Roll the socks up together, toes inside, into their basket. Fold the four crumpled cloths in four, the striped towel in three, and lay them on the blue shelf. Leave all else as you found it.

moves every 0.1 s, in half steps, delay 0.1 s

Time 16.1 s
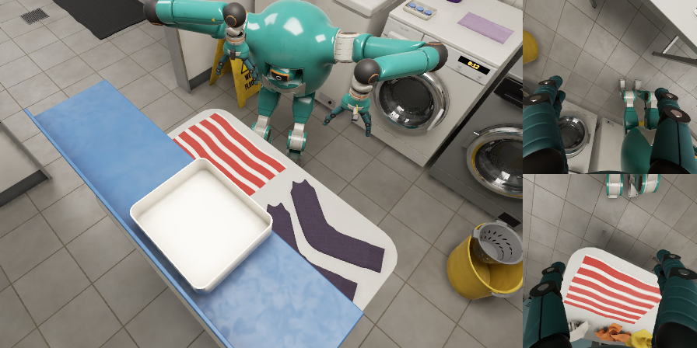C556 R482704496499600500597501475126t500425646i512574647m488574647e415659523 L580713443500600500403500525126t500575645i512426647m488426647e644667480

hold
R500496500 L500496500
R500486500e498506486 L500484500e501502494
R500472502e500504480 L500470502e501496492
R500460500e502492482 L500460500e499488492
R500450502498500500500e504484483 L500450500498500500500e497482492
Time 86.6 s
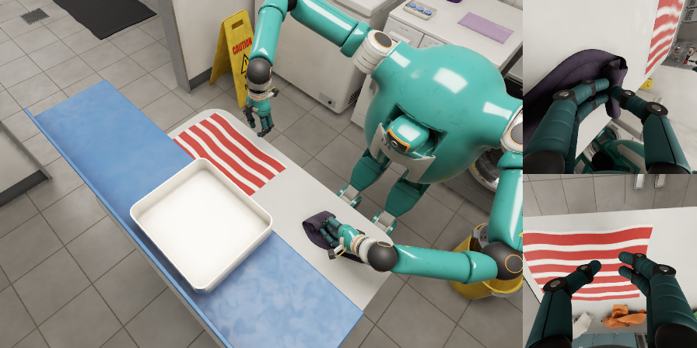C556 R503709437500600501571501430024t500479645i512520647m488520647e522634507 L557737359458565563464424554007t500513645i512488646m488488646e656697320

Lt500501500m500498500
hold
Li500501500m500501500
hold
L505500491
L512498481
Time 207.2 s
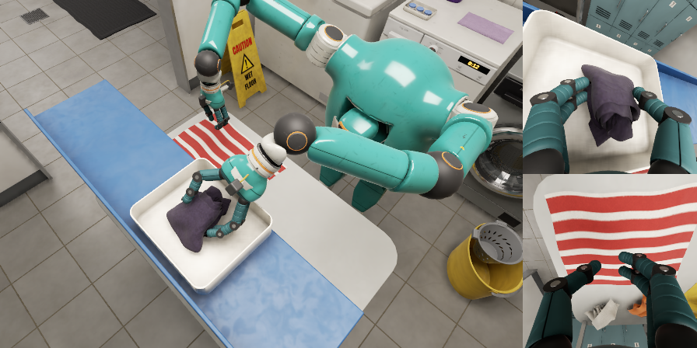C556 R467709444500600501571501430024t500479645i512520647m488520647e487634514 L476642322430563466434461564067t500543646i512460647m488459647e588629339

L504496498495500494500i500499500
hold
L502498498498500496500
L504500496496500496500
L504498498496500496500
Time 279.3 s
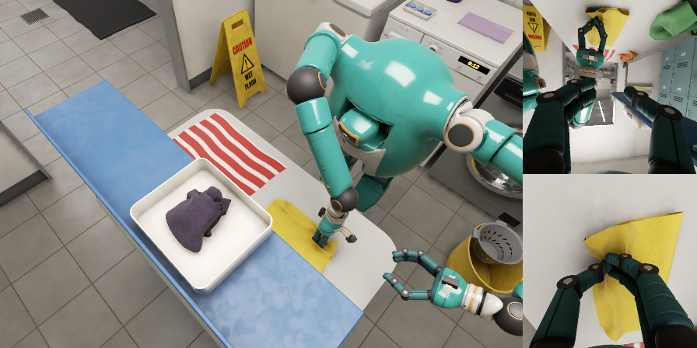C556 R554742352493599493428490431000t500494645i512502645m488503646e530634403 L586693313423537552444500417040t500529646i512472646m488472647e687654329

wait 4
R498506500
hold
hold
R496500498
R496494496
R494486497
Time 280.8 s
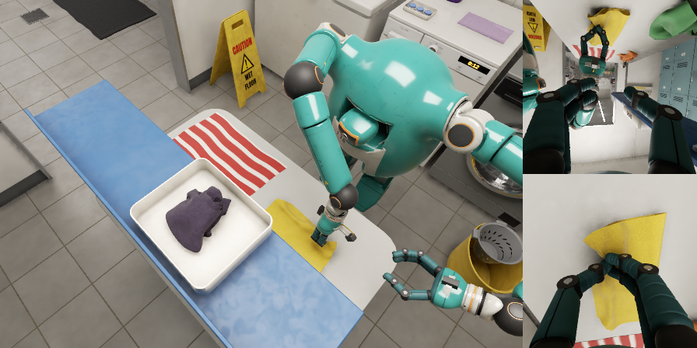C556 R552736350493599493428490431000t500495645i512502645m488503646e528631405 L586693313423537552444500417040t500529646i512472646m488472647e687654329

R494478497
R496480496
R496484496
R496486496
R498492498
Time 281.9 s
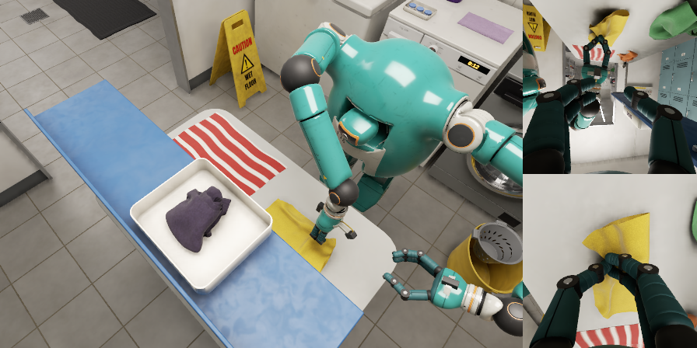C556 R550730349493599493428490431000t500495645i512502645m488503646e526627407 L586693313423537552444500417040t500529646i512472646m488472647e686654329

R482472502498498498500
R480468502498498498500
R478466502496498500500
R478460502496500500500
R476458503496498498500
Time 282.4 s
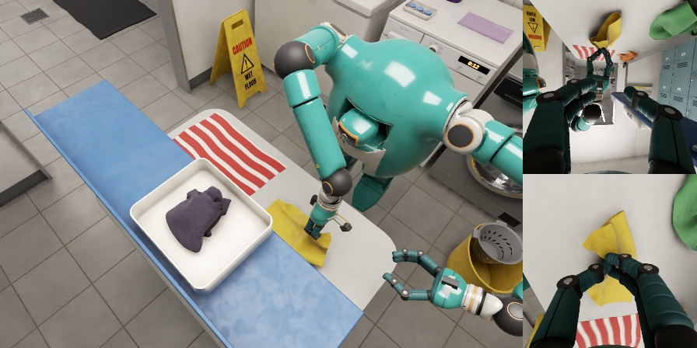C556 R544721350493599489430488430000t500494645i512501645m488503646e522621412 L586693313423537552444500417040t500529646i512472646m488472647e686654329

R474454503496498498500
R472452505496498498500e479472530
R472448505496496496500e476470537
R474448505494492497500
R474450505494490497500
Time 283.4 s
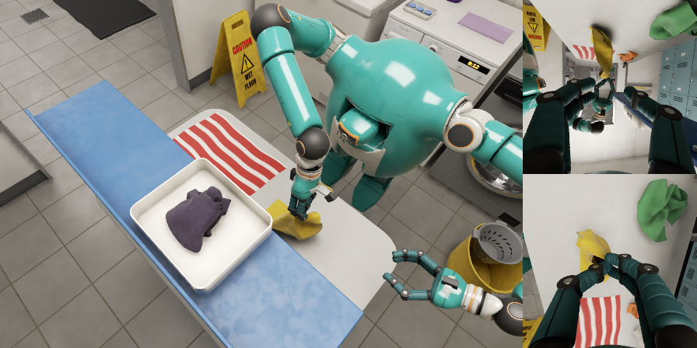C556 R531695352501598479437484424000t500495645i512501645m488503646e508610430 L586693313423537552444500417040t500529646i512472646m488472647e686654329

R484464504496492496500
R486470504496494496500
R486470504496494496500i500479487
R488474503498494498500
R492486503
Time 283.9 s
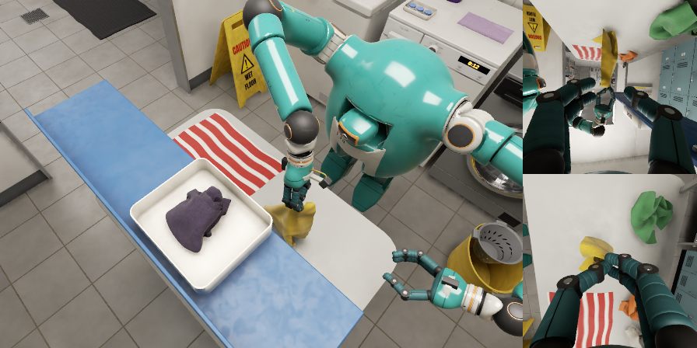C556 R527686353506597475441483421000t500495645i512501645m488503646e503609437 L586693313423537552444500417040t500529646i512472646m488472647e686654329

R498494500
hold
R502500500498500498500
hold
R500500500500500500500
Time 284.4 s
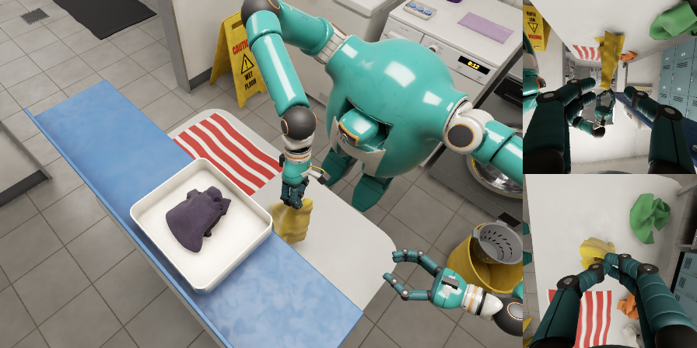C556 R526684354507596474442483420000t500495645i512501645m488503646e502609438 L586693313423537552444500417040t500529646i512472646m488472647e686654329

hold
hold
hold
hold
hold
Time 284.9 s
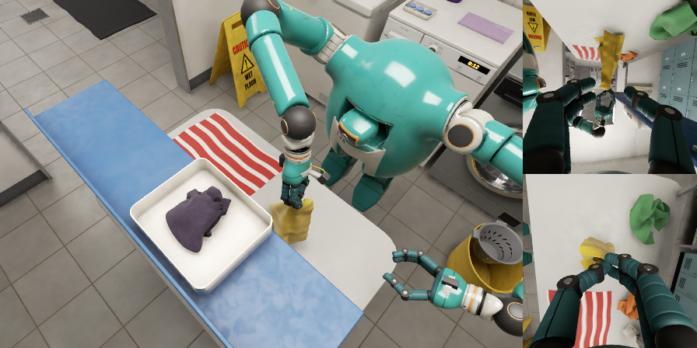C556 R526684353507596474442483420000t500495645i512501645m488503646e502609438 L586693313423537552444500417040t500529646i512472646m488472647e686654329

hold
hold
hold
hold
hold
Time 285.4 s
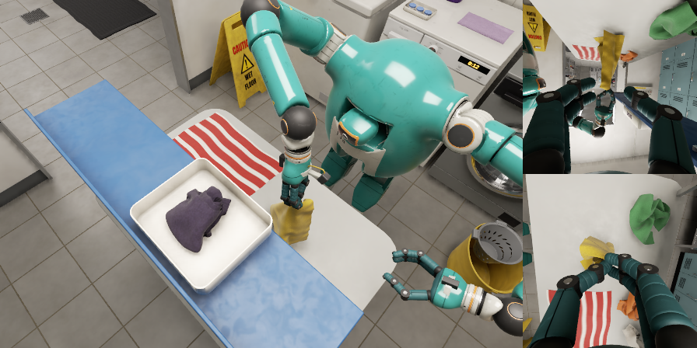C556 R526684354507596474442483420000t500495645i512501645m488503646e502609438 L586693313423537552444500417040t500529646i512472646m488472647e686654329

hold
hold
R496488500498504500500 L493502509500498502500
R490474503498510498500 L486504516500494502500
R488466503498512498500 L482502520500492504500
R488464503498514498500e508480515 L480502520502492504500
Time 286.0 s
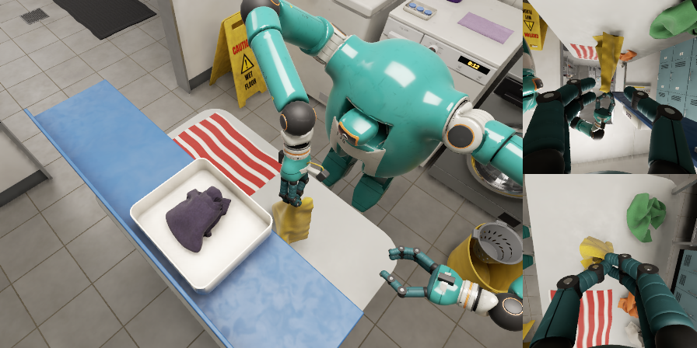C556 R525680354506596473438482423000t500495645i512501645m488503646e502608439 L584694315421536550446500416040t500529646i512472646m488472647e687653329

R488460503496516498500 L476504523502492504500
R486454504496516496500 L475504527503492506500
R485452506496518496500 L473506531503490506500
R480446504496520496500 L469504534503488506500
R482442504496520498500 L469504534503488506500
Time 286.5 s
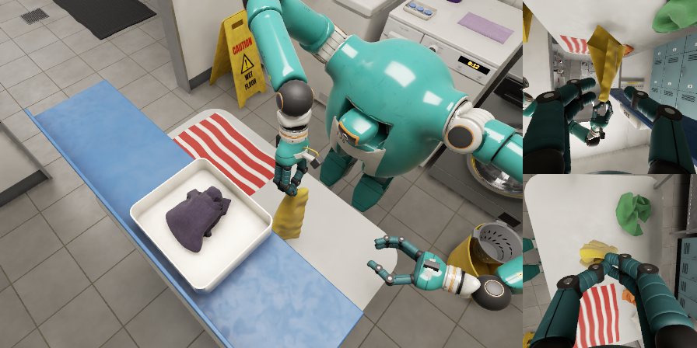C556 R521668355504595468427481435000t500495645i512501645m488502646e503603445 L577695322416531544453500412040t500529646i512472646m488472647e688653330

R483442506496522498500e513476523 L467506534503488506500
R483444506496522496500e513476523 L467506534503490506500
R483446506496522496500e512480517 L469504534503490506500
R482448504496520498500e512482517 L471504531503490506500
R484456504496518498500e509486513 L475506529503490506500
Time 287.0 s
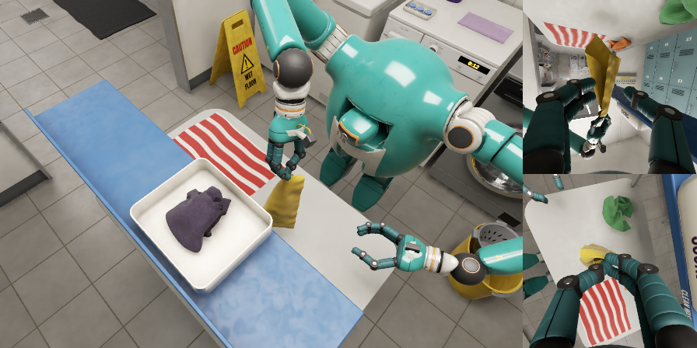C556 R516653356499593464415480451000t500495644i512501645m488502646e506597450 L568696331410526536463500407040t500529646i512472646m488472647e689657330

R488458503496516498500m500478486e507488513 L477504525503490506500
R488462503496514498500e507490509 L478504522502492504500
R488468503498512498500e500498504 L480504520502494502500
R490470501498510498500e494504503 L484502518500494502500
R496482500e494504501 L491500511500496502500
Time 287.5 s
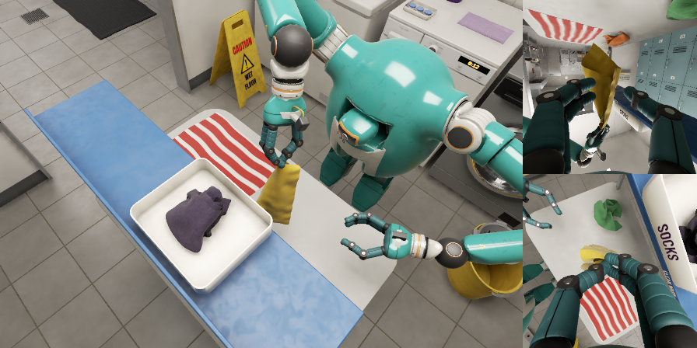C556 R513643357496592461409481464000t500495644i512501645m488502646e508595453 L562697338407522529470500405040t500529646i512472646m488472647e688663329

R498496500500504500500
R500500500500502500500
hold
hold
hold
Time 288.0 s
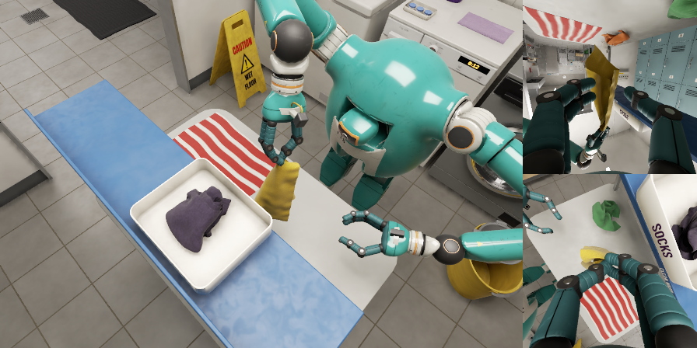C556 R512641357495592461408481466000t500495644i512501645m488502646e507595453 L562697339406521528471500404040t500529646i512472646m488472647e688664329

hold
hold
hold
hold
hold
hold
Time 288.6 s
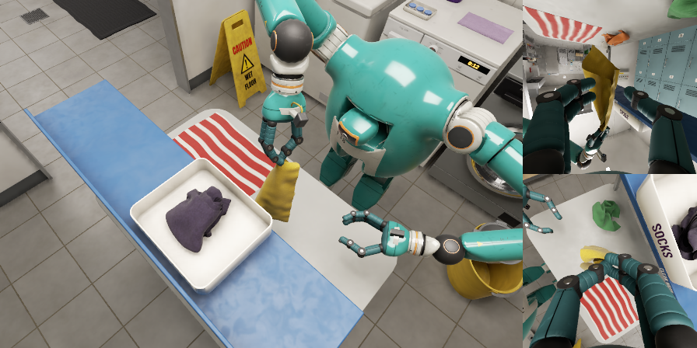C556 R512641357495592461408481466000t500495644i512501645m488502646e507595453 L562697339406521528471500404040t500529646i512472646m488472647e688664329

hold
hold
hold
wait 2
L488500501t500499500i500501500m500501500
L476500503t500492498i500505499m500507498
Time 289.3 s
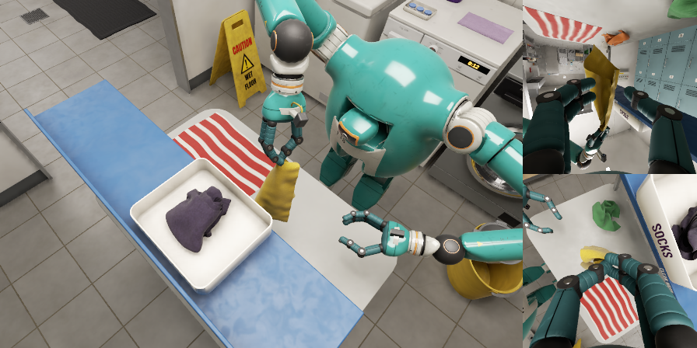C556 R512641357495592461408481466000t500495644i512501645m488502646e507595453 L562697339406521528471500404040t500529646i512472646m488472647e688664329

L470500503500500502500t500496500i500503500m500504500
L468500503t500492498i500505499m500506499
L466498506t500484495i500512497m500512497
L462498506500498502500t500502501i500501501m500499501
L459500509t500506502m500497501
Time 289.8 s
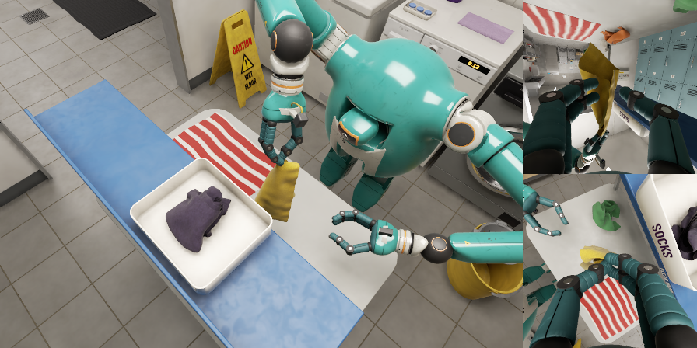C556 R512641357495592461408481466000t500495644i512501645m488502646e507595453 L554697340406520528471500404024t500519644i512478645m488479646e681667325

L455500509
L453498507
L451498509500498502500
L449500512
L451500511500498502500
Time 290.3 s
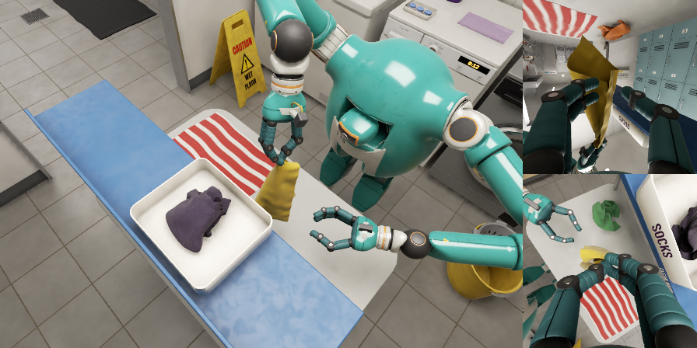C556 R512641357495592461408481466000t500495644i512501645m488502646e507595453 L541696342405518527473500404031t500525645i512477647m488477647e669670320

L453500509
L455500511
L459502509
L463504508
L467506510502500500500
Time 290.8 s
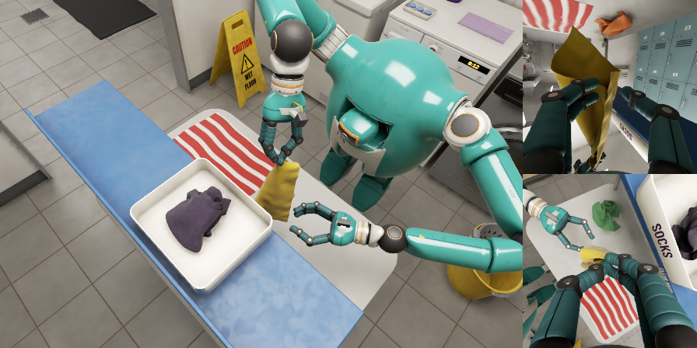C556 R512641357495592461408481466000t500495644i512501645m488502646e507595453 L529697345405517526473500404031t500525646i512477647m488477647e656672316

L469506509
L473506507
L477504507
L487504506
hold
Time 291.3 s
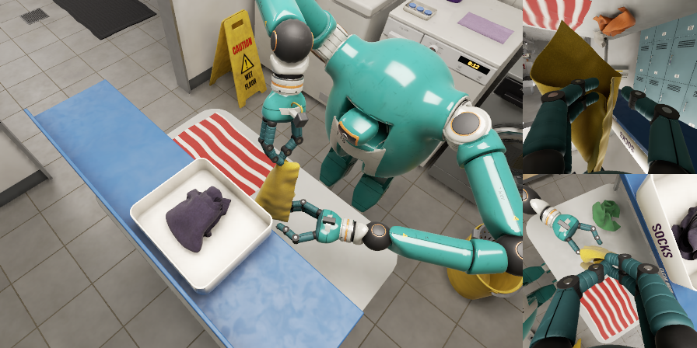C556 R512641357495592461408481466000t500495644i512501645m488502646e507595453 L521698347405517526473500404031t500525646i512477647m488477647e647674315

hold
hold
Lt500495500i500506500m500505500
hold
Lt500495500i500506500m500505500
Lt500495500i500506500m500505500
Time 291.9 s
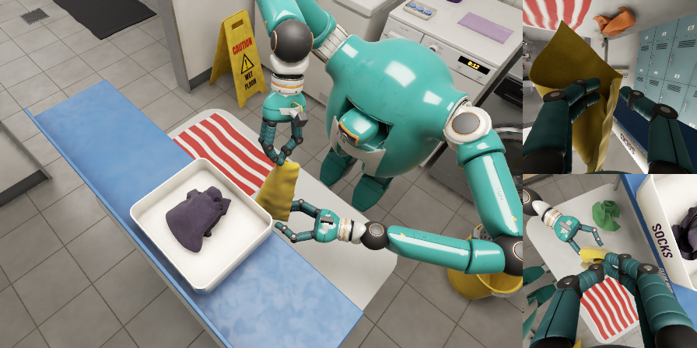C556 R512641357495592461408481466000t500495644i512501645m488502646e507595453 L520698347405517526473500404025t500522646i512480647m488479647e647674315

Lt500495500i500506500m500505500
Lt500495500i500506500m500505500
Lt500495500i500506500m500505500
Lt500495500i500506500m500505500
Lt500495500i500506500m500505500
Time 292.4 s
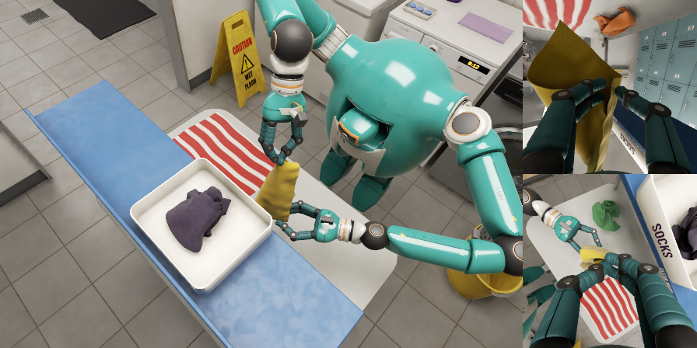C556 R512641357495592461408481466000t500495644i512501645m488502646e507595453 L520698347405517526473500404012t500516646i512487647m488486647e647674315

Lt500495500i500506499m500505500
Lt500495500i500506499m500505500
Lt500495500i500506500m500505500
Lt500495500i500505500m500505500
Lt500494500m500505500
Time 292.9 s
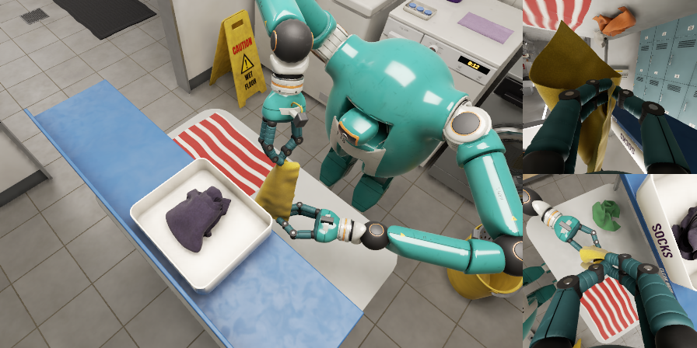C556 R512641357495592461408481466000t500495644i512501645m488502646e507595453 L520698347405517526473500404000t500508646i512495647m488493647e647674315

Lt500493499m500506500
Lt500486493i500513494m500510495
Lt500474484i500522488m500520489
Lt500466476i500529482m500527483
Li500528483
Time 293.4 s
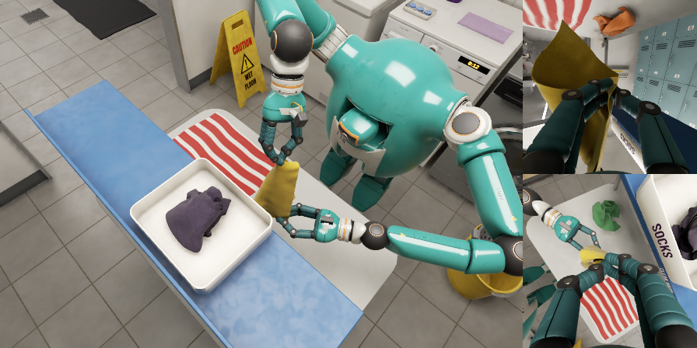C556 R512641357495592461408481466000t500495644i512501645m488502646e507595453 L520698347405517526473500404000t500505646i512497647m488496647e647674315

Lm500526485
Lt500470479i500525485
hold
Lm500525485
hold
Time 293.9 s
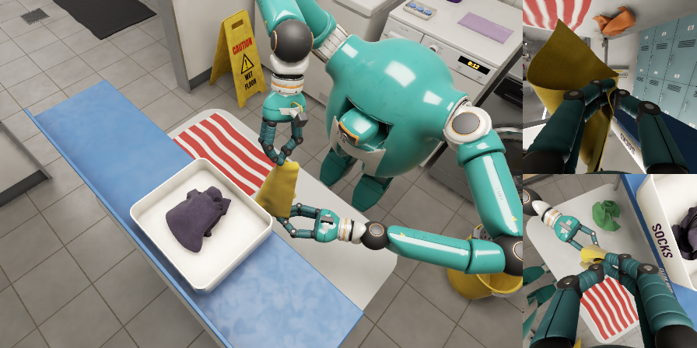C556 R512641357495592461408481466000t500495644i512501645m488502646e507595453 L520698347405517526473500404000t500504645i512500647m488497647e647674315

hold
hold
hold
hold
R495508507500498498500 L508490495498500496500
R490514515498498498500 L515480488495502490500
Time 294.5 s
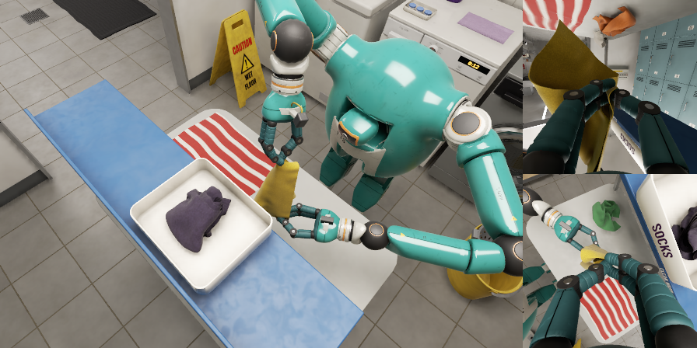C556 R512641357495592461408481466000t500495644i512501645m488502646e507595453 L520698347405517526473500404000t500504645i512500647m488497647e647674315

R486516520496496496500 L517474486493504487500
R488518519498496496500 L519474488492504485500
R486520518498496496500 L519474488494504485500
R486522518498496496500 L521472486494504485500
R484524520495494494500 L521468488492504483500
